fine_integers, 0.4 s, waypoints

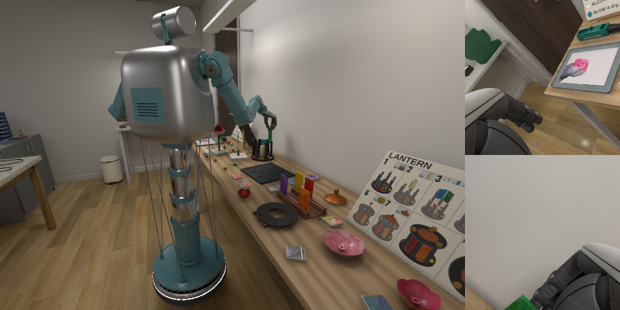R 558 -363 211, 6 -6 -100, 68 -73 8, 0, tips 14 37 124, 20 51 125, 4 51 125. L 396 391 243, 0 0 -100, -96 -27 0, 96, tips 15 12 123, 21 -106 124, 4 -106 125. Base. Camera -880 -738 499, 86 40 -31, 42 -91 -3
55787,-36301,21094,28537,11276,502,0,1438,3727,12393,2037,5140,12525,385,5060,12522,39577,39091,24313,24977,-19018,-25,9600,1519,1200,12309,2120,-10566,12424,410,-10620,12530,0,0,0

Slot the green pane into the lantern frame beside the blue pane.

55812,-36318,15854,28625,11294,538,0,1366,5148,11885,1989,4263,12174,425,4465,12245,39573,39065,24369,24887,-19148,-26,9600,1519,1199,12310,2120,-10566,12424,410,-10620,12530,8,-9,4
